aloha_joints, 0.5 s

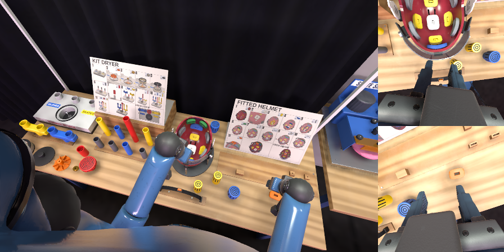R joints 12 -16 118 0 -82 0, 403 -281 186, 34 -7 -94, -20 -98 0, 56. L joints -16 -10 132 0 -102 0, 403 120 286, 33 -10 -94, -28 -96 0, 32. Torso joints 837. Base. Head 14 56. Camera 93 18 971, 55 14 -83, 25 -97 0
[-0.288, -0.167, 2.301, -0.001, -1.786, 0.003, 0.34, 0.202, -0.275, 2.063, 0.003, -1.433, -0.005, 0.60, 0.837, 0.000, 0.000, 0.000, 0.250, 0.976]

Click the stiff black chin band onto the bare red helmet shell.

[-0.392, -0.297, 2.291, -0.101, -1.627, 0.178, 0.34, 0.203, -0.286, 2.076, 0.003, -1.431, -0.006, 0.60, 0.837, -0.001, 0.000, 0.000, 0.249, 0.976]
